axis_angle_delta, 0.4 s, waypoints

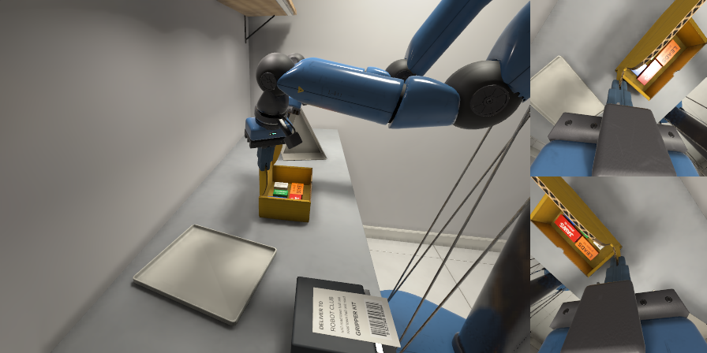R 606 -215 175, 17 29 -94, 85 -53 -1, 2. L 609 50 176, 16 -29 -94, -86 -51 1, 2. Base. Camera 502 624 423, 16 -89 -44, -98 -18 0

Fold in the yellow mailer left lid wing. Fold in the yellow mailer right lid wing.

right position: -0.8 0.7 0.0; rotation: 0.00 0.00 -1.00 17.4; gripper: 0.0
left position: -0.9 -0.7 0.0; rotation: 0.01 -0.01 1.00 17.5; gripper: 0.0
base: 0.0 0.0 0.0
